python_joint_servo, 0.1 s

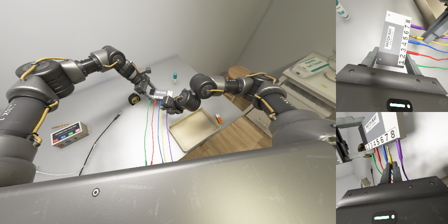R joints 65 29 -83 123 -58 -44 3, 472 -30 77, 42 50 -76, -21 -76 -62, 7. L joints 82 15 -94 68 -58 24 -139, 581 14 79, -16 -58 -80, -96 27 0, 70. Torso joints 726. Base. Head -8 58. Camera 118 -10 607, 52 -7 -85, -14 -99 0
right.servo_j([1.142, 0.501, -1.443, 2.150, -1.006, -0.767, 0.052])
right.gripper.move(0.007)
left.servo_j([1.428, 0.261, -1.645, 1.182, -1.010, 0.421, -2.428])
left.gripper.move(0.070)
torso.move(0.726)
base.move(0.000, 0.000, 0.000)
head.move(-0.138, 1.020)

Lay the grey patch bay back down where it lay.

right.servo_j([1.142, 0.501, -1.444, 2.151, -1.006, -0.767, 0.053])
right.gripper.move(0.000)
left.servo_j([1.428, 0.263, -1.643, 1.183, -1.010, 0.424, -2.428])
left.gripper.move(0.060)
head.move(-0.137, 1.020)
